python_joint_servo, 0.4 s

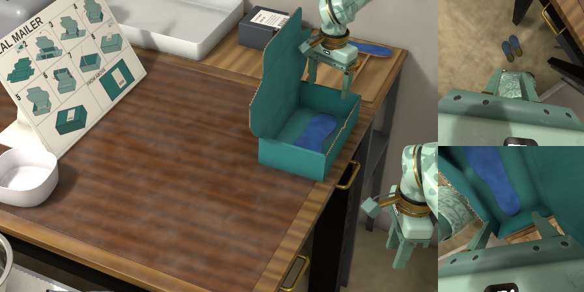R joints 95 89 -89 120 116 -99 25, 403 -428 115, 0 0 -100, 60 -80 0, 86. L joints 85 36 -78 121 113 -120 116, 446 118 116, 9 -1 -100, -12 -99 0, 38. Torso joints 212. Base. Camera 926 943 1101, -14 -76 -63, -98 19 -1
right.servo_j([1.651, 1.545, -1.557, 2.095, 2.017, -1.729, 0.445])
right.gripper.move(0.086)
left.servo_j([1.490, 0.627, -1.363, 2.118, 1.973, -2.086, 2.024])
left.gripper.move(0.038)
torso.move(0.212)
base.move(0.000, 0.000, 0.000)

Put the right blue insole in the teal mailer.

right.servo_j([1.682, 1.820, -1.621, 2.072, 2.015, -1.668, 0.471])
left.servo_j([1.482, 0.626, -1.364, 2.114, 1.965, -2.084, 2.019])
torso.move(0.214)
